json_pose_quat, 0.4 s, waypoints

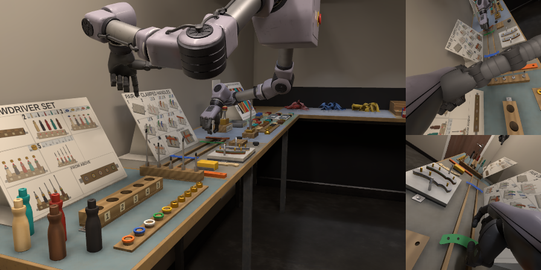R 392 -360 904, 0 1 -100, 23 97 1, 17, tips 15 24 109, 23 69 110, 5 43 74, -11 40 66, -27 38 59. L 390 330 1122, -9 15 -98, -49 85 17, 76, tips 122 -1 32, 30 -143 97, 5 -40 64, -11 -38 59, -27 -36 55. Base. Camera -178 1192 1196, 36 -91 -18, -93 -37 0
{"right": {"position": [0.392, -0.360, 0.904], "rotation": [0.000, -0.115, -0.993, -0.004], "gripper": 0.017, "thumb": [0.015, 0.024, 0.109], "index": [0.023, 0.069, 0.110], "middle": [0.005, 0.043, 0.074], "ring": [-0.011, 0.040, 0.066], "little": [-0.027, 0.038, 0.059]}, "left": {"position": [0.390, 0.330, 1.122], "rotation": [0.024, 0.257, -0.962, -0.083], "gripper": 0.076, "thumb": [0.122, -0.001, 0.032], "index": [0.030, -0.143, 0.097], "middle": [0.005, -0.040, 0.064], "ring": [-0.011, -0.038, 0.059], "little": [-0.027, -0.036, 0.055]}, "base": [0.000, 0.000, 0.000]}

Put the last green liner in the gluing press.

{"right": {"position": [0.393, -0.359, 0.857], "rotation": [-0.001, -0.115, -0.993, -0.001], "gripper": 0.018, "little": [-0.027, 0.038, 0.060]}, "left": {"position": [0.390, 0.329, 1.122], "rotation": [0.024, 0.257, -0.963, -0.083], "gripper": 0.075, "index": [0.031, -0.143, 0.097], "ring": [-0.011, -0.037, 0.059], "little": [-0.027, -0.035, 0.055]}}
